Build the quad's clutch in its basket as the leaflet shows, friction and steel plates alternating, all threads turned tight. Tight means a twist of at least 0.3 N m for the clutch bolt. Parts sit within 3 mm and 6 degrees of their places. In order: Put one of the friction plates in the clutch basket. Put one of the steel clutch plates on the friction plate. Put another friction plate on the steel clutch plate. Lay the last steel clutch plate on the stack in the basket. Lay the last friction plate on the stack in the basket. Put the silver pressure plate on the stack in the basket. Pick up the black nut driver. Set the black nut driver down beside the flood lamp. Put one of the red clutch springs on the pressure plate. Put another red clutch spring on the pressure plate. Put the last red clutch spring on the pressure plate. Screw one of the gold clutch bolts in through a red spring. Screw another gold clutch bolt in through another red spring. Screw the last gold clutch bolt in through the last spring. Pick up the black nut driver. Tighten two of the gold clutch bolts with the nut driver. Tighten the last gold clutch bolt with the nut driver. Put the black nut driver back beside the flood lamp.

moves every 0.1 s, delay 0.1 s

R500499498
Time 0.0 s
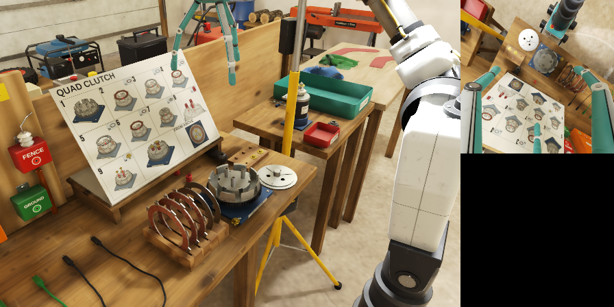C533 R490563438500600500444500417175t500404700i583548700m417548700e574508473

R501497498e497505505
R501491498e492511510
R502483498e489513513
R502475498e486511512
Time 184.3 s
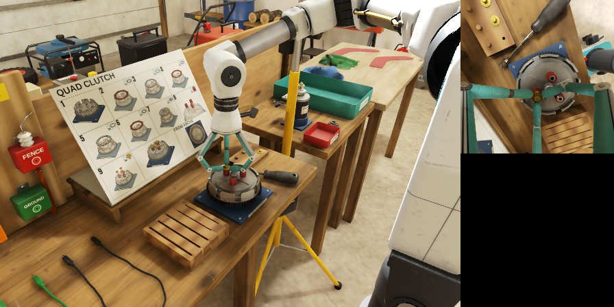C533 R497636429500600499522499403020t500484665i514509666m485508666e573532464

R500499499500418501500
R500499498500418501500t500498501e500498500
R500499499500418501500
R500498499500418500500t500499501
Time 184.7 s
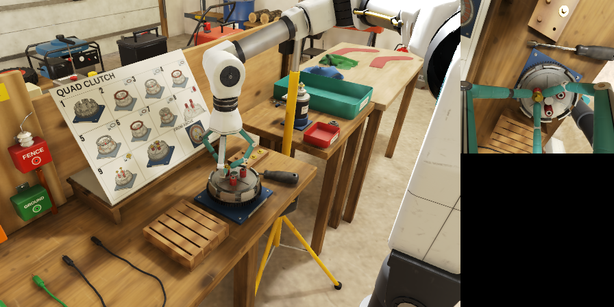C533 R497636429500600499584499447022t500483666i515509667m485509667e572531464

R500498498500418500500i501501500
R500498499500418500500e500498500
R501499499500418500500
R501499499500418500500
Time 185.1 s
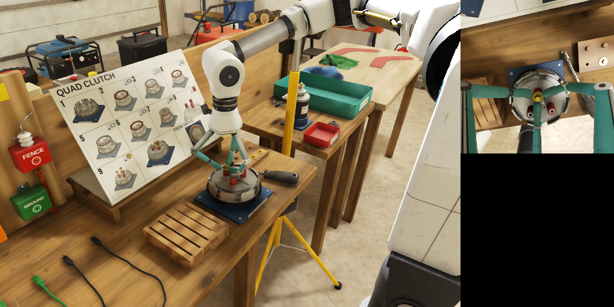C533 R497635429501600499590499543023t500482667i516509667m485509667e571530464

R501499498500418500500
R500499498500418500500e503500501
R500499498500418500500
R500499499500418500500
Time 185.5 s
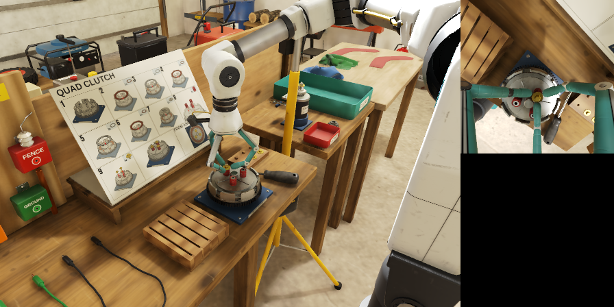C533 R497635429501600500524499597024t500482667i516510667m485509667e571530464

R501500498500418500500e503499501
R501499499500419500500
R501500499500419500500
R500499499500418500500e501500500
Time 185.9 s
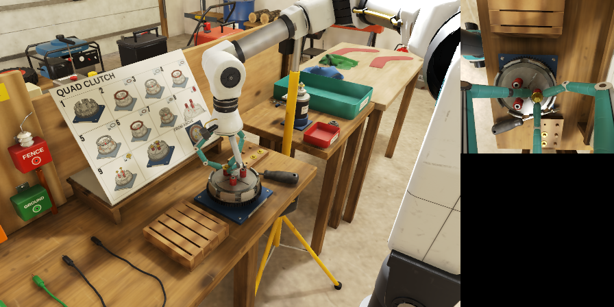C533 R497636429500600501449499586024t500482667i516510667m485509667e571530464

R500500498500418500500
R500500498500422500500t500503500i498499500m502499500
R500499498500443500500t500505500i496497500m504498500
R500499499500467499500
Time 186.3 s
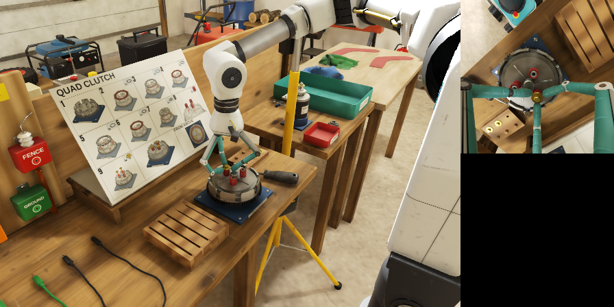C533 R497636429499600501400499505021t500484667i515509667m485508667e572530464

Rt500501499i500500499m501499499
Rt500503497i497498498m504498497
R500499499500499500500t500504497m505498497
R500499498500503500500
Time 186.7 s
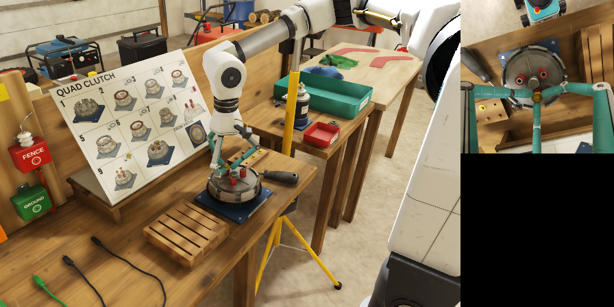C533 R497636429500600500401500486018t500485667i513508667m486507667e572530464

R500499498500523500500e503499501
R500499498500546500500t500503499
R500500498500564500500i497498498
R501501499500573500500e501502500
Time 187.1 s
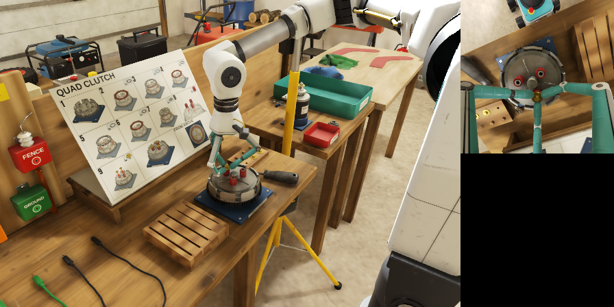C533 R497636429500600500401500513016t500486666i513507666m488508666e572530464

R501501499500576500500i497499499m503497499
R501501498501577500500
R501501498501578500500i497500499e500501500
R501501498500578500500
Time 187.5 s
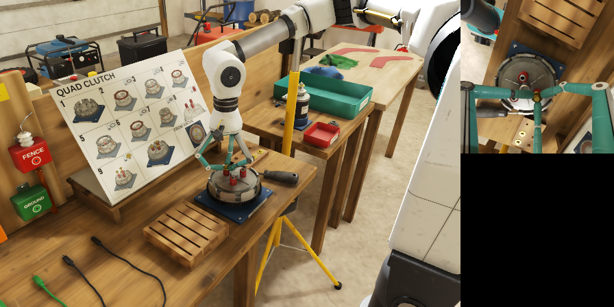C533 R497636429500600500433500574016t500486666i512507666m488508666e572530464

R500501498500578500500
R500501498500578500500e503502501
R501501498500578500500
R501501498500578500500
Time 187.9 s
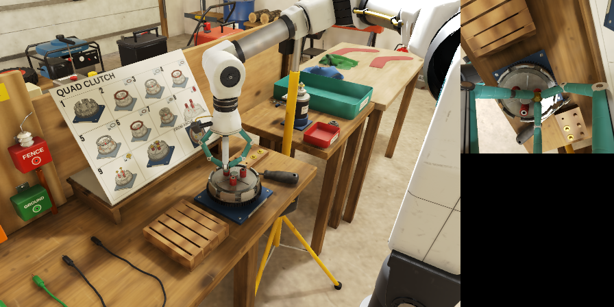C533 R497636429500600500521500598016t500487666i512507666m488508666e572530464

R501501498500578500500i497499499m502496499e501502500
R501501498500577499500
R500501498500577499500
R500501498501577499500
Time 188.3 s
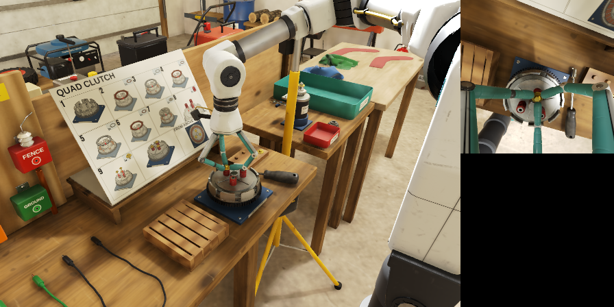C533 R497636429500600499587500550016t500487666i512507666m488508666e572531464

R500501498501578500500e501502500
R500501498501578500500
R500501498500578500500
R500501498500578500500e503500501
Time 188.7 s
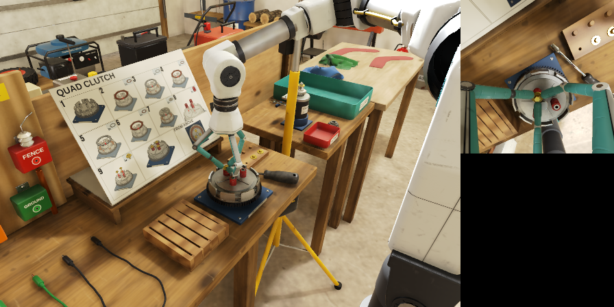C533 R497636429500600499595500469016t500487666i512508666m488508666e572531464

R500500498500578500500
R500500498500577499500
R500500498500577499500
R500500498500577499500
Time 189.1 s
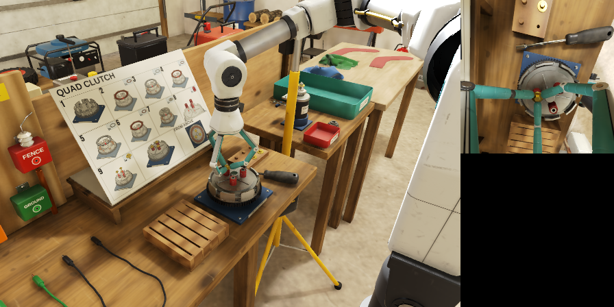C533 R497636429499600499541500409015t500487666i512507666m488508666e573531464

R500500498500578500500e501500500
R500500498500578500500
R500500498500578500500
R500500499500574499500
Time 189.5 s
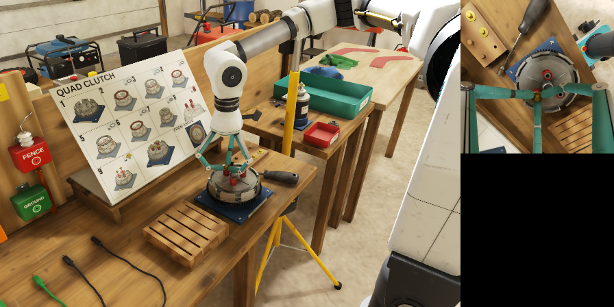C533 R497636429499600500459499409015t500487666i512507666m488508666e573531464

R500500499500554499500
hold
Rt500501500i496500499m502496499
R500500499500504500500
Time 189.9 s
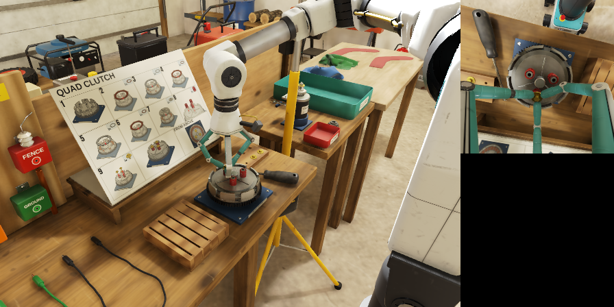C533 R497636429500600500417500444015t500486666i512507666m488507666e573532464

hold
hold
hold
R501501499501495500500t500501500i498500499m501498499
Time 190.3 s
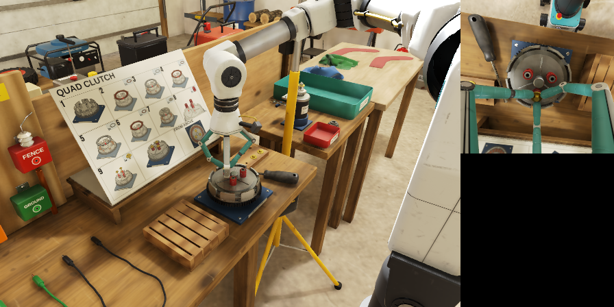C533 R497636429499600500415499447015t500486666i512507666m487507666e573532464

R501501499501488500500t500501500i499500500m501500500
R501500499500467500500t500499500i501500500m499501500
R500500499500446500500t500498500i502501500m499501500e501499500
R500499499500429500500t500497500i503501500m498501500
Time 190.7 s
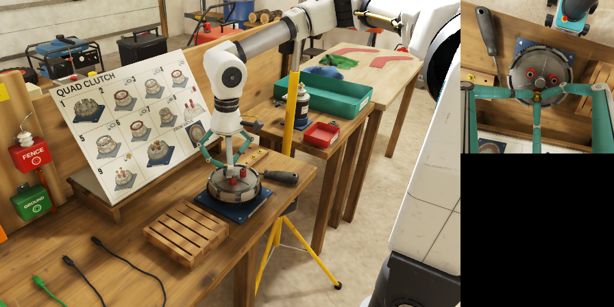C533 R497636429499600500432499427018t500485666i512508666m486507666e573532464

R500498499500421500500
R500498499500419500500e501499500
R501498499500418500500i501500500m500501500
R501499499500418500500t500500501i501500501m500501501
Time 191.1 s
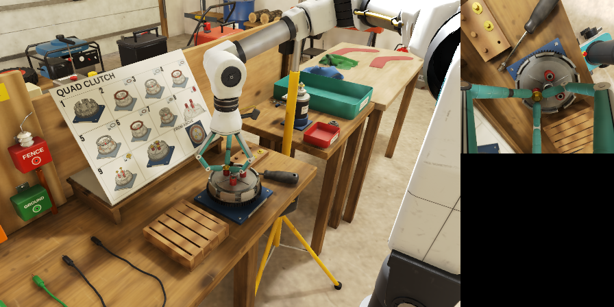C533 R497636429500600499512499401021t500483666i514509666m485508666e573531464

R500499498500418500500t500499501m499501501e502499501
R500499499500418500500i501501501
R500498499500418500500
R500498498500418500500e500499500
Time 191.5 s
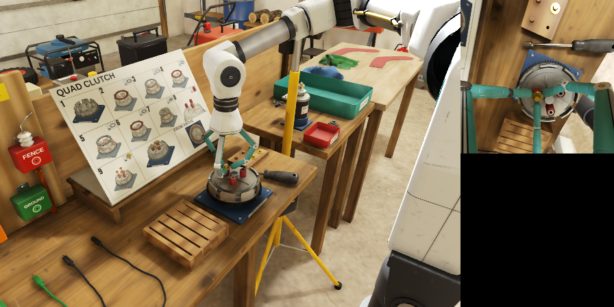C533 R497636429500600499578499438023t500482667i515509667m484509667e572531464

R500498498500418500500
R500499498500418500500
R500499499500418500500e500499500
R501499499500418500500
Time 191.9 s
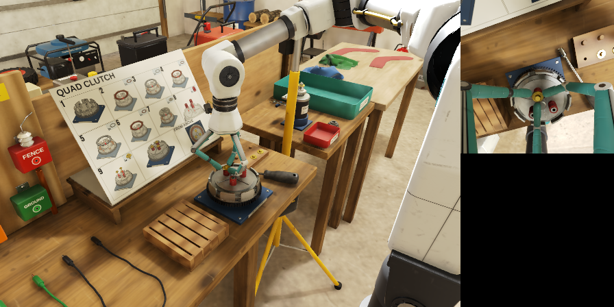C533 R497636429501600500595499532024t500482667i516509667m484509667e571531464

R501499499500418500500
R501499498499418500500e503498501
R500499498499418500500
R500499499499418500500
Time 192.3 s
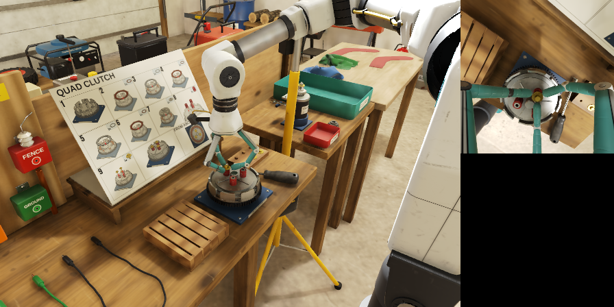C533 R497636429501600500534500594024t500482667i516509667m484509667e571530464

R500499499500418500500
R500499499500418500500e503499501
R501499498500418500500
R500499498500418500500
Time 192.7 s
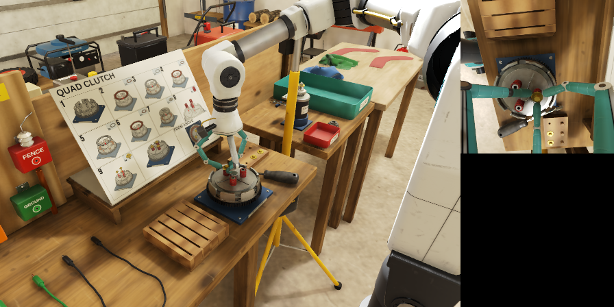C533 R497636429500600501448500586024t500482667i516509667m484509667e571530464

R500500498500418500500e503499501
R500500499500418500500
R501500499500422500500t500502500i498498500m502499500
R500499499500443500500t500505500i496497500m504498500
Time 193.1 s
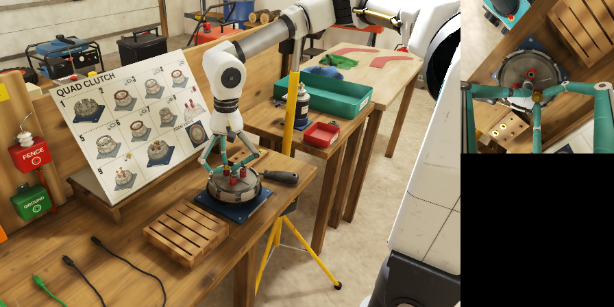C533 R497636429500600501401500514023t500482667i515509667m485509667e572530464

R500499499500467500500m504498500
Rt500501499i498499499m502499499
Rt500503497i495497496m505498496
Rt500504497i494496496m506497496
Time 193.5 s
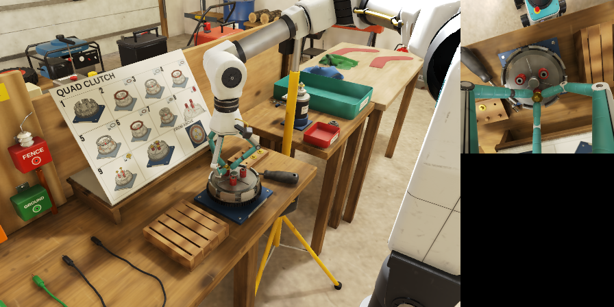C533 R497636429499600500401499485017t500485667i513507667m487507667e572530464

R500499498500504500500t500503499i496498498m504499499
R501500498500523500500t500501500i498499500m503499500e500498500
R501500498500546500500m503499499
R501500498500564500500i497499499
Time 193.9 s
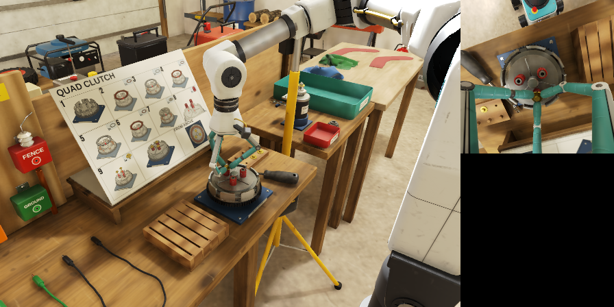C533 R497636429499600500400499503015t500486666i513506666m488507666e572530464

R501500498500574500500
R501501498500577500500
R501501498500578500500i497500499e501503500
R500500498500578500500
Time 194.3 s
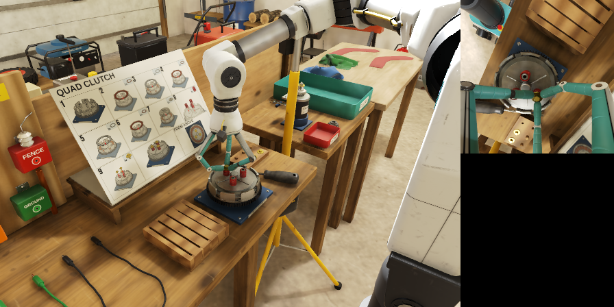C533 R497636429500600500426500567015t500487665i513506666m488508666e572530464

R500500498500577500500
R500501498500577500500e500500500
R501500498500577500500
R501500498501577500500t500500501m503497499
